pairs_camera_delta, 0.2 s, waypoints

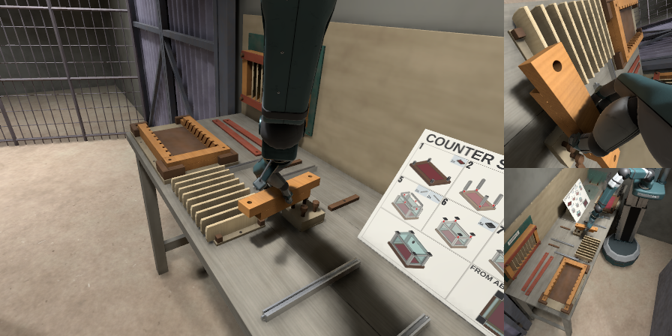R 68 63 677, 44 73 53, -55 -25 80, 35, tips 15 22 124, 22 72 125, 4 72 126. Base. Camera 482, 3 -87 -49

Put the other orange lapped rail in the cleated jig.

position x=+0 y=+0 z=+0 rotation rx=+0.0 ry=+0.1 rz=-0.1 grip=-14 thumb thumb_x=+3 thumb_y=+30 thumb_z=-10 index index_x=-1 index_y=-21 index_z=-6 middle middle_x=+0 middle_y=-12 middle_z=-4 | base forward=+89 left=+0 turn_left=-0.6
